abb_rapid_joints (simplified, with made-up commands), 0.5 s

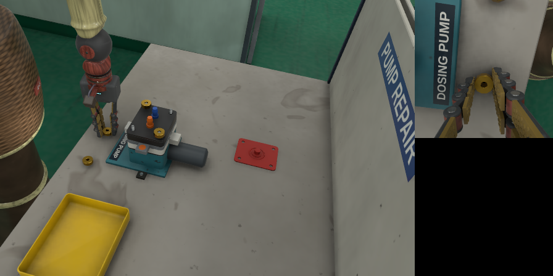R joints 16 20 53 102 2 5 -97, 396 -105 24, 0 0 -100, -98 19 0, 25. Torso joints 365. Camera 525 -852 737, 16 69 -71, 99 -13 10
MoveAbsJ [16.3,19.8,53.4,102.1,1.9,4.7,-97.1], v10, fine, tool0;
g_MoveTo 24.9;
Set_torso [365.2];

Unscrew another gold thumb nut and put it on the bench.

MoveAbsJ [16.3,20.6,52.1,103.0,2.0,4.1,-97.4], v20, fine, tool0;
g_MoveTo 39.9;
